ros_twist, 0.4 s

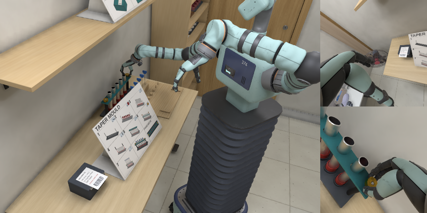R 308 -670 126, 0 1 -100, 80 -60 -1, 20, tips 14 24 104, 20 56 105, 4 57 104. L 439 114 551, 0 0 -100, -100 0 0, 81, tips 13 10 103, 18 -89 104, 3 -90 105. Base. Camera 949 742 1067, -43 -67 -61, -86 51 5

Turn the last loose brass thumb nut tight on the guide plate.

right_twist: {linear: {x: 0.003, y: -0.003, z: -0.001}, angular: {x: 0.01, y: -0.01, z: -2.17}}
right_gripper: {position: 0.004}
right_thumb: {thumb_x: -0.003, thumb_y: -0.004, thumb_z: 0.004}
right_index: {index_x: 0.000, index_y: 0.000, index_z: 0.000}
right_middle: {middle_x: 0.001, middle_y: -0.002, middle_z: 0.000}
left_twist: {linear: {x: 0.003, y: 0.001, z: -0.001}, angular: {x: 0.00, y: 0.00, z: 0.00}}
left_gripper: {position: 0.081}
left_thumb: {thumb_x: 0.000, thumb_y: 0.000, thumb_z: 0.000}
left_index: {index_x: 0.000, index_y: 0.000, index_z: 0.000}
left_middle: {middle_x: 0.000, middle_y: 0.000, middle_z: 0.000}
cmd_vel: {linear: {x: 0.000, y: 0.000}, angular: {z: 0.000}}
